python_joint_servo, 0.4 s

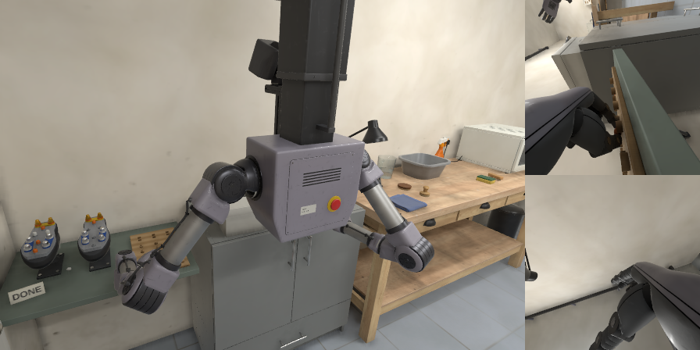R joints -47 18 140 42 64 -153, 237 -423 385, 2 -73 68, 82 40 41, 96, tips 15 -12 123, 26 105 124, 5 106 125, -16 106 122, -40 102 103. L joints -10 41 86 125 -41 -157, 477 376 25, 89 -4 -45, -6 98 -20, 2, tips 14 -34 124, 21 -58 126, 5 -44 67, -12 -41 60, -27 -38 54. Torso joints 476. Base. Camera -663 490 813, 83 -45 -34, -47 -88 3
right.servo_j([-0.812, 0.308, 2.435, 0.731, 1.118, -2.662])
right.gripper.move(0.096)
right.move_thumb(0.015, -0.012, 0.123)
right.move_index(0.026, 0.105, 0.124)
right.move_middle(0.005, 0.106, 0.125)
right.move_ring(-0.016, 0.106, 0.122)
right.move_little(-0.040, 0.102, 0.103)
left.servo_j([-0.178, 0.718, 1.504, 2.186, -0.719, -2.747])
left.gripper.move(0.002)
left.move_thumb(0.014, -0.034, 0.124)
left.move_index(0.021, -0.058, 0.126)
left.move_middle(0.005, -0.044, 0.067)
left.move_ring(-0.012, -0.041, 0.060)
left.move_little(-0.027, -0.038, 0.054)
torso.move(0.476)
base.move(0.000, 0.000, 0.000)

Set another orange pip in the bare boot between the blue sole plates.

right.servo_j([-0.810, 0.305, 2.435, 0.729, 1.116, -2.661])
left.servo_j([-0.227, 0.798, 1.610, 2.223, -0.666, -2.661])
left.gripper.move(0.000)
left.move_thumb(0.015, -0.039, 0.123)
left.move_index(0.020, -0.052, 0.124)
left.move_ring(-0.011, -0.041, 0.060)
